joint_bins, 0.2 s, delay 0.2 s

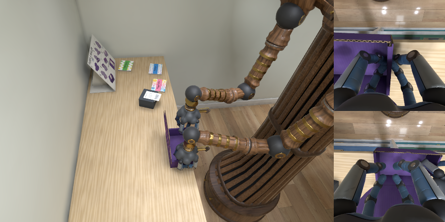R joints -28 9 11 105 -2 -112 -29, 568 -75 128, 2 1 -100, 69 72 2, 34, tips 0 -27 179, 27 0 179, 0 27 179, -26 0 179. L joints -20 10 6 89 -2 -98 -31, 604 101 23, 2 0 -100, -71 71 -1, 11, tips 0 15 174, 14 -4 168, 4 -16 168, -12 2 172. Torso joints 561. Base. Camera 846 663 1107, -14 -67 -73, -99 16 5

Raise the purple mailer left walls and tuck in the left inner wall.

128 128 128 128 128 128 128 45 128 128 128 128 128 128 128 128 128 128 128 128 128 130 128 126 128 129 128 0 128 126 126 124 128 125 129 131 125 130 128 126 128 128 128 128
